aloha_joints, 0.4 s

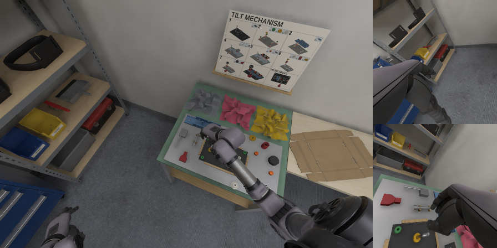R joints -10 12 113 9 -64 5, 432 -325 905, 3 0 -100, 100 0 3, 26, tips 15 27 124, 22 68 126, 5 67 126, -11 40 66, -27 38 59. L joints -5 14 106 11 -63 4, 455 339 889, 0 0 -100, -100 0 0, 96, tips 15 12 123, 26 -105 124, 5 -106 125, -16 -106 122, -40 -102 103. Torso joints 571. Base. Head -36 60. Camera 214 -39 1668, 41 -29 -87, -58 -81 0
[-0.095, 0.238, 1.843, 0.197, -1.096, 0.071, 1.00, 0.015, 0.012, 0.123, 0.026, -0.105, 0.124, 0.005, -0.106, 0.125, -0.016, -0.106, 0.122, -0.040, -0.102, 0.103, -0.176, 0.216, 1.969, 0.158, -1.114, 0.093, 0.27, 0.015, 0.027, 0.124, 0.022, 0.068, 0.126, 0.005, 0.067, 0.126, -0.011, 0.040, 0.066, -0.027, 0.038, 0.059, 0.571, 0.000, 0.000, 0.000, -0.620, 1.049]

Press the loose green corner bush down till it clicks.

[-0.096, 0.237, 1.844, 0.196, -1.096, 0.071, 1.00, 0.015, 0.012, 0.123, 0.026, -0.105, 0.124, 0.005, -0.106, 0.125, -0.016, -0.106, 0.122, -0.040, -0.102, 0.103, -0.200, 0.252, 1.961, 0.287, -1.073, -0.057, 0.31, 0.015, 0.025, 0.124, 0.022, 0.070, 0.126, 0.005, 0.069, 0.126, -0.011, 0.040, 0.066, -0.027, 0.038, 0.059, 0.571, 0.000, 0.000, 0.000, -0.618, 1.049]
